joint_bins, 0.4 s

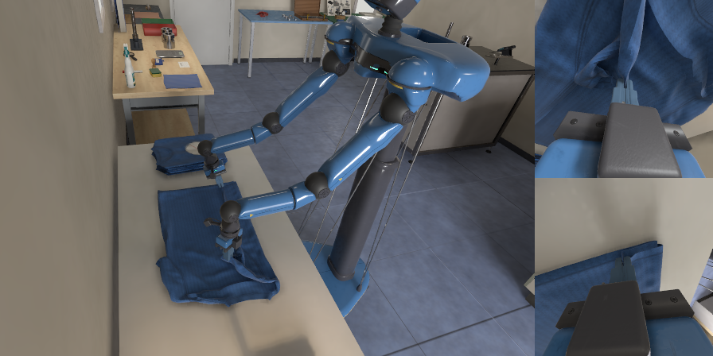R joints 4 36 40 -1 -94 87, 553 -251 23, -31 -1 -95, -95 0 31, 3. L joints 0 34 52 0 -85 127, 631 215 54, 2 0 -100, 80 60 1, 3. Torso joints 755. Base. Camera 861 1024 1061, -32 -74 -60, -94 32 10

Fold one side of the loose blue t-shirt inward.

128 128 128 128 128 128 0 129 145 85 128 150 135 0 128 128 128 128
